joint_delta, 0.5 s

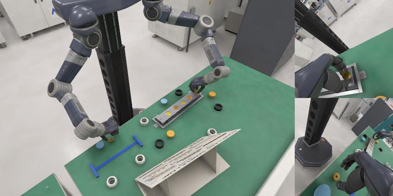R joints -93 -45 95 81 79 -101 -110, 330 -342 57, 0 0 -100, -26 97 0, 38, tips 15 20 124, 24 74 125, 6 73 126, -10 40 66, -21 39 60. L joints 37 71 -110 56 107 -94 -147, 424 257 50, 0 -1 -100, 97 25 0, 16, tips 14 -32 124, 23 -65 125, 6 -61 125, -10 -43 56, -22 -42 51. Torso joints 659. Base. Camera 891 -544 906, -53 45 -72, 66 75 -3

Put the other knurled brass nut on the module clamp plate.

R497508492483491515487499t500500500i500500500m500500500r500500500l500500500 L502499498496496501497485t508480493i498516494m500506498r500500500l501501500 B500500500
